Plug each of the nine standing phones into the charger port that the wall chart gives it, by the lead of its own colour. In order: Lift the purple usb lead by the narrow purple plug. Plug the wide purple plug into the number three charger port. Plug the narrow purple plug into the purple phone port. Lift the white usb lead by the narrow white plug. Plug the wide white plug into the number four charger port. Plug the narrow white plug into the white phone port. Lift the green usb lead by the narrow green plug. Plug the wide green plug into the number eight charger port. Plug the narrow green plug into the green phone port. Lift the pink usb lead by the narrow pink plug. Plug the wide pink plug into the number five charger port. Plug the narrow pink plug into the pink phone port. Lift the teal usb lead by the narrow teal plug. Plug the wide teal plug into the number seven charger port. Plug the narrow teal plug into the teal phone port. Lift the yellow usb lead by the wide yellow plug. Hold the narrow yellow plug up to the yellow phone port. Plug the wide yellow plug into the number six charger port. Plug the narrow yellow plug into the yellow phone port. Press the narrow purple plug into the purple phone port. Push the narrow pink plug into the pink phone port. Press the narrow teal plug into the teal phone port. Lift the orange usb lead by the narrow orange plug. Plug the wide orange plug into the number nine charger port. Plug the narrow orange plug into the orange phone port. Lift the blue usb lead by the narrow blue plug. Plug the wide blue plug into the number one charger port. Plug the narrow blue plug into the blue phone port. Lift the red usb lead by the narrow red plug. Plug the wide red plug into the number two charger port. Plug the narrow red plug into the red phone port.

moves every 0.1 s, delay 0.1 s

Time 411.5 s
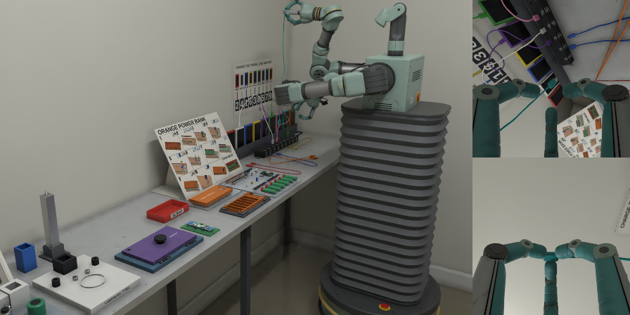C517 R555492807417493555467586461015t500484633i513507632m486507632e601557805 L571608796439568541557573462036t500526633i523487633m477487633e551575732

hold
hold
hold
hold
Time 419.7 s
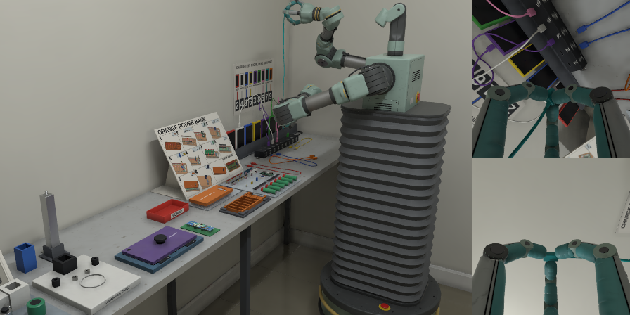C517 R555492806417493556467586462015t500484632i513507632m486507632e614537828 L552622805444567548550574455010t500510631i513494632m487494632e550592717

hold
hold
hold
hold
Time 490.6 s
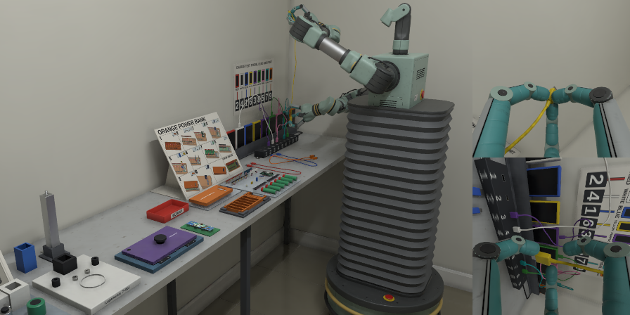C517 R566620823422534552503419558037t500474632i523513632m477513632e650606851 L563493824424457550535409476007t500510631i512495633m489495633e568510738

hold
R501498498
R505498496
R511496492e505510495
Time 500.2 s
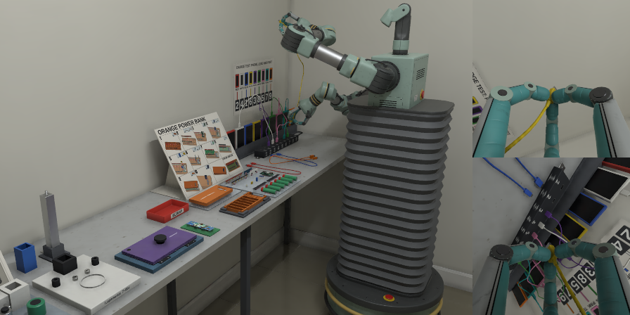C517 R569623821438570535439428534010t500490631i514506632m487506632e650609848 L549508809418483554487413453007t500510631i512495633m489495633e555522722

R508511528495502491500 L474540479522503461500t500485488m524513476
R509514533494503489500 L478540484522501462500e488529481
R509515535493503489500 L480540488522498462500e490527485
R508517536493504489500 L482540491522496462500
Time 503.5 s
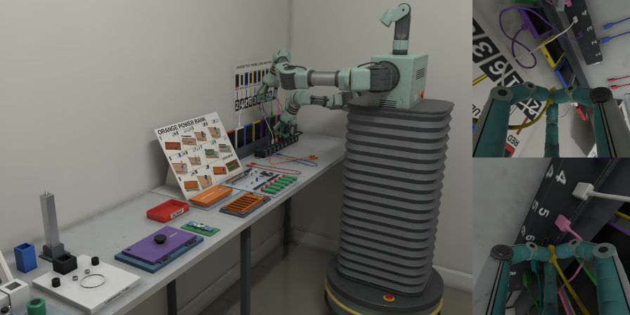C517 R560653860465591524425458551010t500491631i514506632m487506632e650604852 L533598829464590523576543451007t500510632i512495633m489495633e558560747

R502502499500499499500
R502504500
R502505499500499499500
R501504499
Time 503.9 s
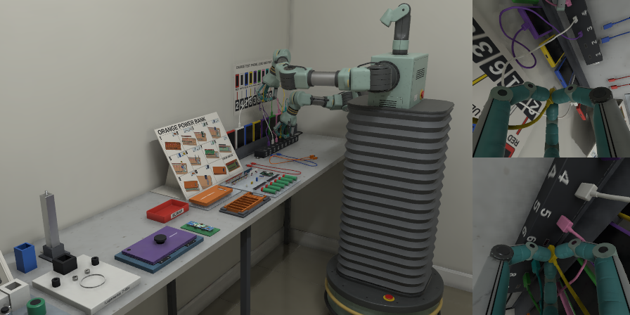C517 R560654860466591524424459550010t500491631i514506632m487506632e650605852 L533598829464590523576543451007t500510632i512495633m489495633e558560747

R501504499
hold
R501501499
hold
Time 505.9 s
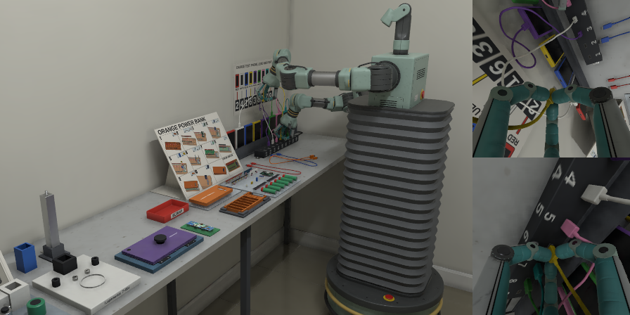C517 R560657860465591524424458550010t500492631i514507632m487507632e651606851 L533598829464590524576543451007t500510632i512495633m489495633e558560747

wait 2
R503505498
R502502498
R502499499
R501497499
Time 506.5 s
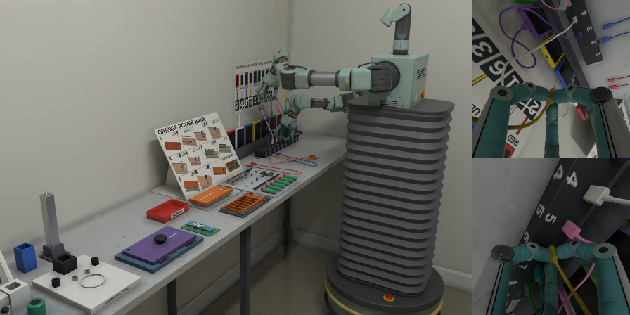C517 R560657860466591524424458550010t500492631i514507632m487507632e651606851 L533598829464590523576543451007t500510632i512495633m489495633e558560747

R501496499500500499500
hold
hold
hold
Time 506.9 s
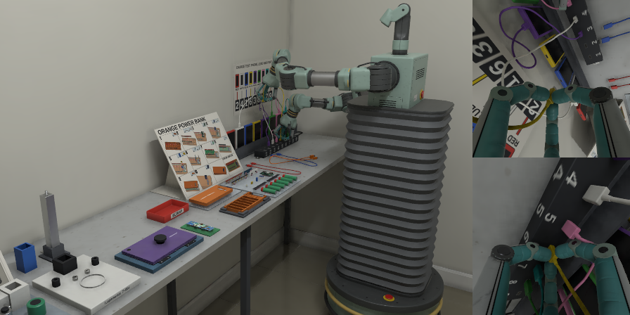C517 R560657860467591523424459550009t500491632i514507632m487506633e650606851 L533598829464590523576543451007t500510632i512495633m489495633e558560747

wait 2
R502495498
hold
Rt500516487i475487478m525487478
hold
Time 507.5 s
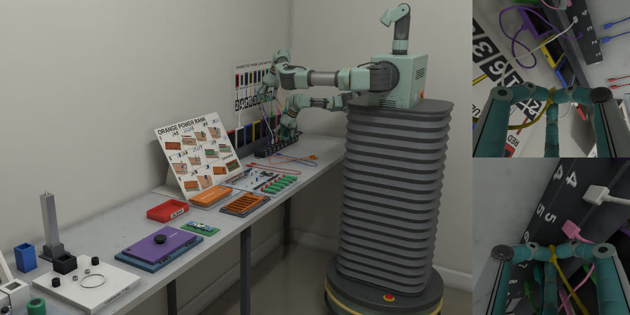C517 R560657860467591523424459550009t500491632i514506633m487506633e651606851 L533598830464590523576543451007t500510632i512495633m489495633e558560747

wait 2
Rt500517486i474487477m525487477
Rt500512489i479489482m521490482
Rt500501496i490496493m509496493
Rt500493499i500502498m499502498
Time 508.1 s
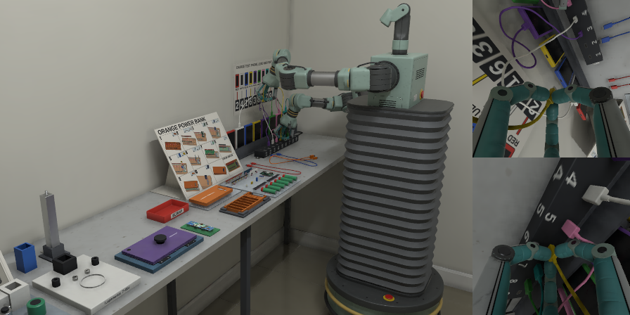C517 R560657860467591523424459550009t500491633i513506633m487506634e651606851 L533598829464590523576543451007t500510632i512495633m489495633e558560747

Rt500491500i502503499m498503499
Rt500491502i502504499m498504499
R501497499t500496501m499504499
hold
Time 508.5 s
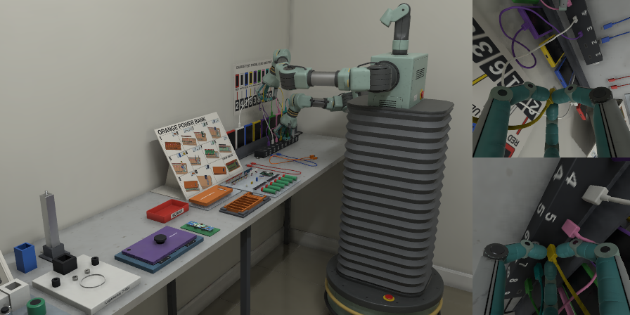C517 R560656860466591524424459550019t500482632i515508632m485508633e651606851 L533598829464590523576543451007t500510632i512495633m489495633e558560747

Rt500497500i503504500m497502500
R501495498t500496500i505504500m496501500
R503490497i506504500
R512482492i505503500
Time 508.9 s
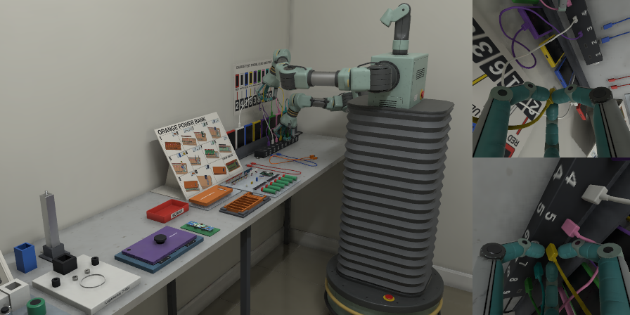C517 R560656859466591524424459550025t500479632i517511632m482511632e651605852 L533598829464590523576543451007t500510632i512495633m489495633e558560747

R523476485t500498500i505503500m498501500e513497512 L501499499
R534468478501500501500i502501500 L502503501501500500500
R540462474502500503500i499499501 L503509504
R543454472505500509500i498498501 L506527511501501500500
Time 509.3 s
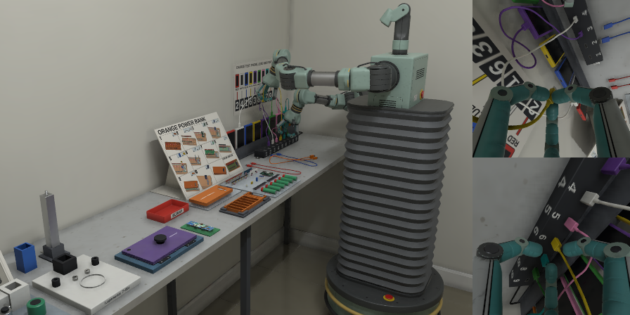C517 R568647854465591524424458550032t500477632i522514632m480511632e658605857 L533599830464590524576543451007t500510632i512495633m489495633e558561747

R542449472509500514500 L507543519501501500500
R537449476511500518500 L503550520
R529454481511500518500 L497544518501500500500
R519468488507500513500 L486533515
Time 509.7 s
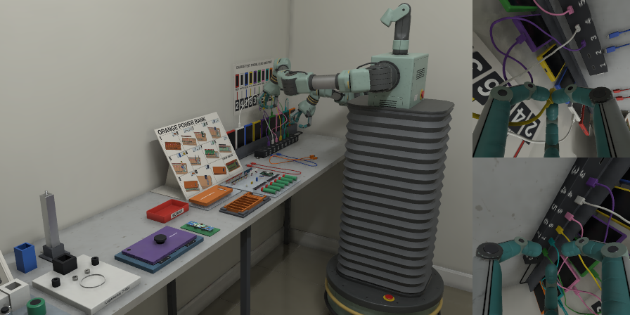C517 R581630846450580533433440544031t500477632i520512633m480512632e667605862 L534613836465590525576543451007t500510632i512495633m489495633e563570753

R509483493504500506500 L479524515
L478514514
R500498498 L481508511
L489502506
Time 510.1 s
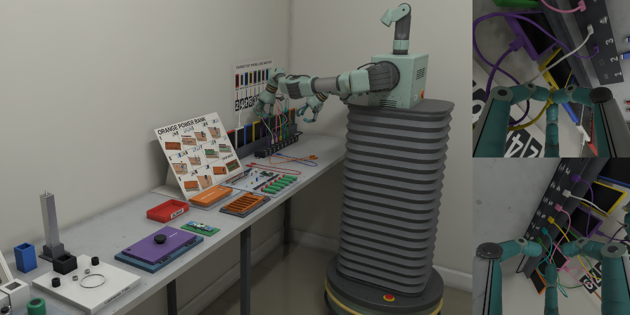C517 R584624844444574537438433541031t500477632i520512633m480512632e668605863 L528622842465590525576543451007t500510632i512495633m489495633e569571760

L495499501
hold
hold
hold
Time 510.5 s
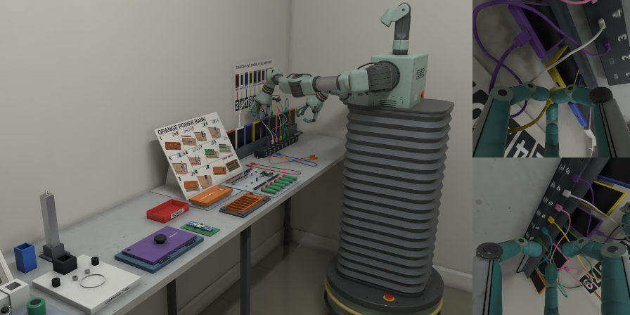C517 R584624844444574537438433541031t500477632i520512633m480512632e668605863 L525622844465590525576543451007t500510632i512495633m489495633e570570762

hold
hold
R500499499
R500500499
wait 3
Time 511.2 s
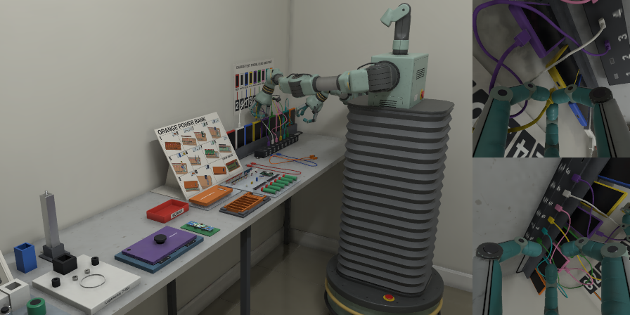C517 R584624844444574537438433541031t500477632i520512633m480512632e668605862 L525623844465590525576543451007t500510632i512495633m489495633e570570762

L501502497500501499500
L501505497500501498500
L502506498
L502504498
L502503498
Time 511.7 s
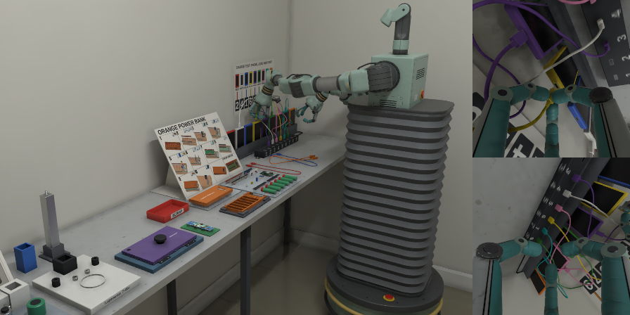C517 R584624844444574537438433541031t500477632i520512633m480512632e668605862 L525625844467591525576542450007t500509631i512495633m489495633e571571762

L501503497
L501503497
hold
R500499498
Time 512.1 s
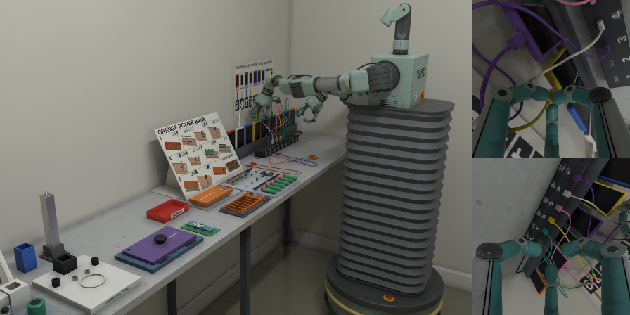C517 R584624844444574537438433541031t500477632i520512633m480512632e668605862 L525625844466591526576542450006t500508630i512494633m489495633e571572762

hold
hold
L501504497
L501507497
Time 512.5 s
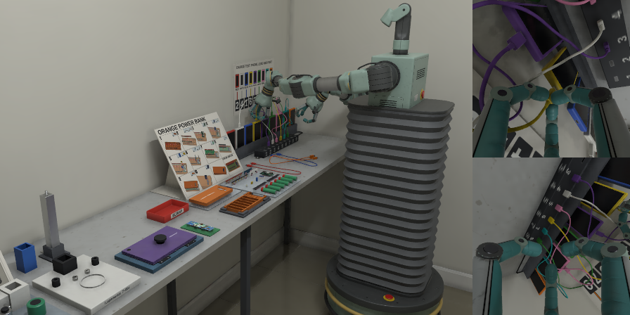C517 R584624844444574537438433541031t500477632i520512633m480512632e668605862 L525625844466591526576542450006t500508630i512494633m489495633e571572763

hold
hold
hold
L501506497
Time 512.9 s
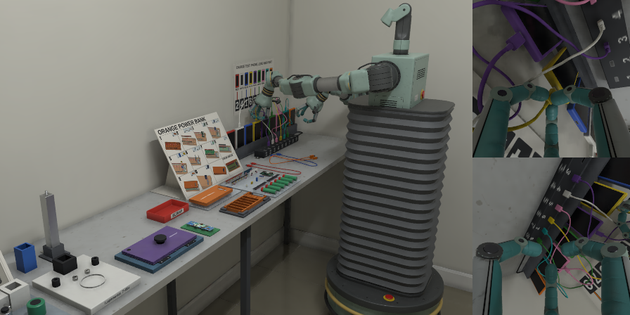C517 R584624844444574537438433541031t500477632i520512633m480512632e668605862 L525626844466591526576542450006t500508630i512494633m489494633e571572763

L502506497
L502509497
L502513497
L502513497
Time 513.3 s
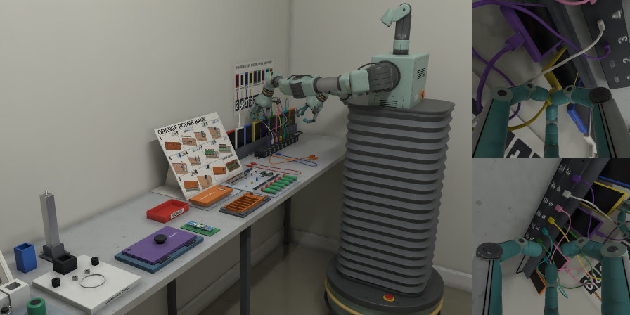C517 R584624843444574537438433541031t500477632i520512633m480512632e668605862 L525626844466590526576543450006t500507629i512494633m489494633e571572763

L502512497t500487491i475514476
hold
hold
hold
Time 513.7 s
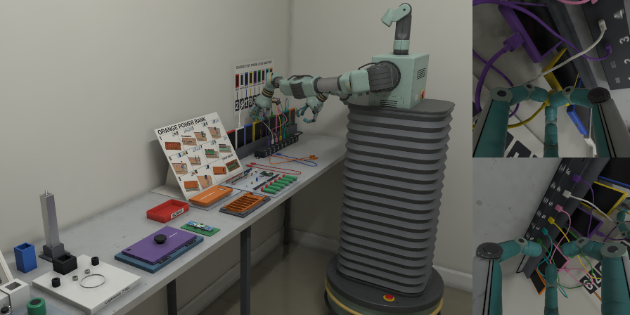C517 R584624844444574537438433541031t500477632i520512633m480512632e668605862 L525627844466590526576543451006t500506628i511493633m489493633e572572763

L502512496
hold
L502513496
hold
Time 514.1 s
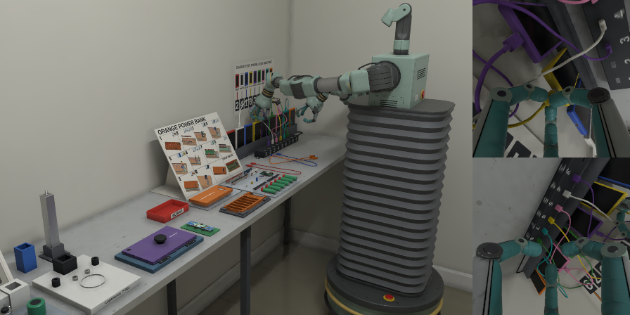C517 R584624844444574537438433541031t500477632i520512633m480512632e668605862 L525627844466590526576543451005t500505627i511492633m489493633e572573763

hold
hold
hold
hold
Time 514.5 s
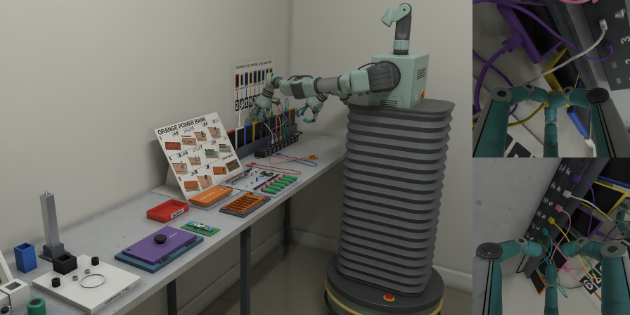C517 R584624844444574537438433541031t500477632i520512633m480512632e668605862 L525627844466590526576543451004t500504626i511492633m489493633e572573763

Lt500491495
hold
hold
L503507496
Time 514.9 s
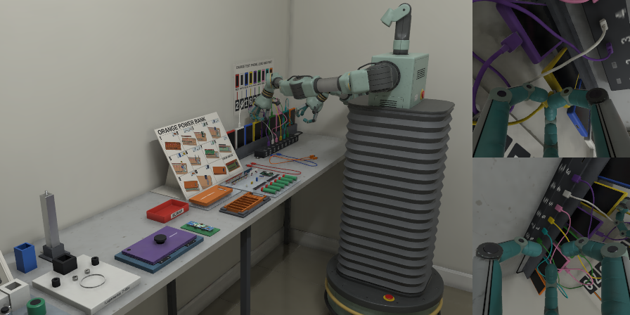C517 R584624844444574537438433541031t500477632i520512633m480512632e668605862 L525628844466590526576543451004t500503626i511492633m489493633e572573763

L503503496
L503500496
L503496496
L503496496
hold
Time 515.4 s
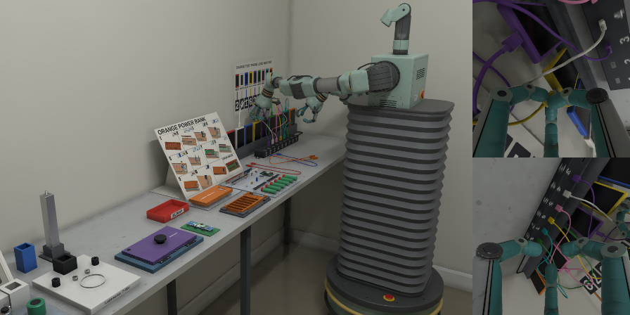C517 R584625844444574537438433541031t500477632i520512633m480512632e668605862 L525627844466591525576542450003t500502625i511493634m489494634e571572763

L503498496
hold
hold
Lt500495500i474514475m525514475
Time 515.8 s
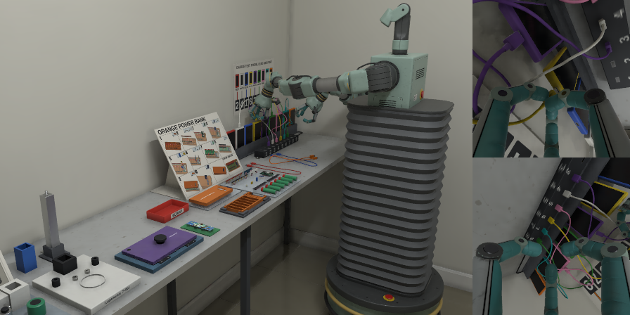C517 R584625844444574537438433541031t500477632i520512633m480512632e668605862 L525626844466591525576542450001t500499622i511495634m489496634e571572762

hold
Li474514475m526513475
Lt500496499
Lt500501503i480510482m520509482
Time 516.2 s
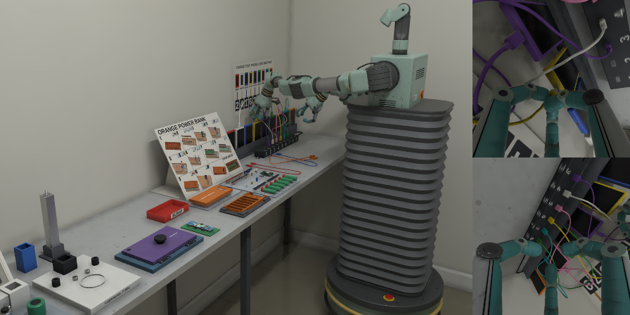C517 R584625844444574537438433541031t500477632i520512633m480512632e668605862 L525626844466591526576542450001t500498623i511495634m489496634e571572762

Lt500511507i493503492m507502492
Lt500518510i503497498m497496498
Lt500520510i504496498m496495498
Lt500518509i504496499m496495499
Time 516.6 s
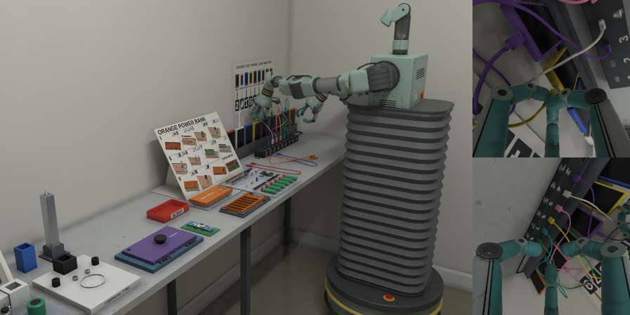C517 R584624844444574537438433541031t500477632i520512633m480512632e668605862 L525626843466591525576542450009t500509629i513494632m487494633e571572762

Lt500506502i503497500m497496500
Lt500500501i501499500m499499500
L501497498t500502499i504498500m496498500
L502491497499500501500
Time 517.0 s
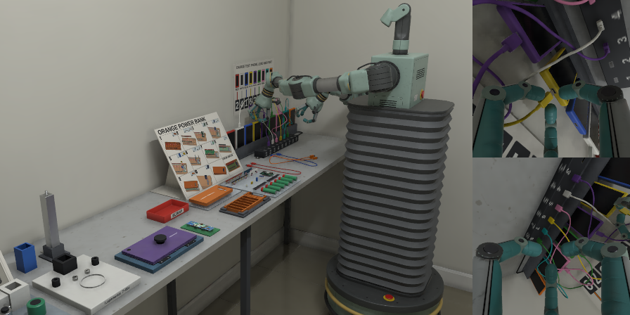C517 R584625844444574537438433541031t500477632i520512633m480512632e668605862 L525627843467591525576542450021t500519633i516490632m484490632e571572762

L505485496498500501500i503499500
L511485492
L516489488
L514495488
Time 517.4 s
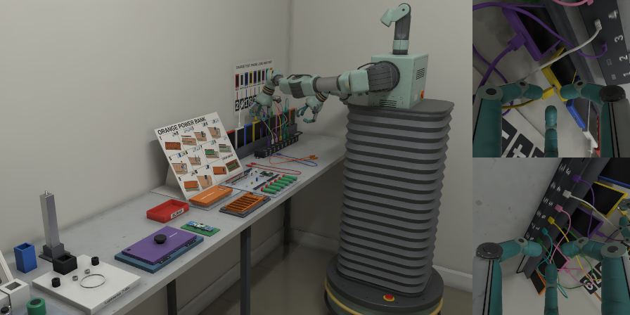C517 R584624844444574537438433541031t500477632i520512633m480512632e668605862 L527623842466591524576542449028t500522633i519489632m481489632e569572760

hold
hold
hold
hold
